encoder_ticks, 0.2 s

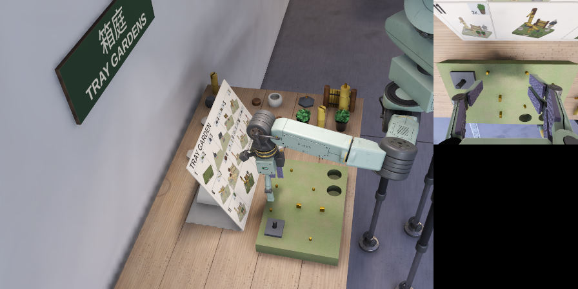R joints -55 112 82 94 67 103 -7, 708 56 956, -10 8 -99, -57 -82 -1, 86. Torso joints 590. Base. Camera 1095 949 2091, -18 -70 -69, -94 33 -10
1425,3324,2978,3118,2811,3226,1964,86,590,0,0,2048

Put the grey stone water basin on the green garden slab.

1454,3333,2962,3188,2775,3200,1862,86,590,0,0,2048
